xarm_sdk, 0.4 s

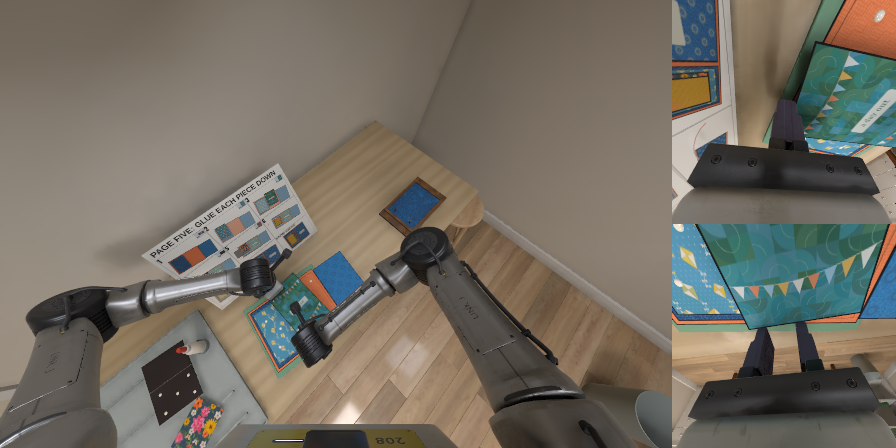R 181 53 55, 0 -1 -100, 72 -69 1, 30. L 333 204 55, 0 1 -100, -70 -72 0, 0. Base. Head 0 66. Camera 220 0 802, 41 0 -91, 0 -100 0
right.set_servo_cartesian([181.0, 53.2, 54.7, 179.7, 0.6, 46.2])
right.set_gripper_position(272)
left.set_servo_cartesian([332.6, 203.9, 55.3, -179.7, 0.2, -44.1])
left.set_gripper_position(0)
base.move(0.0, 0.0, 0.0)
head.move(-0.1, 65.9)

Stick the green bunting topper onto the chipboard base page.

right.set_servo_cartesian([182.4, 54.4, 55.2, 179.8, 0.2, 46.4])
right.set_gripper_position(271)
left.set_servo_cartesian([331.1, 202.0, 55.6, -180.1, 0.1, -44.2])
base.move(-9.6, 9.3, -6.4)
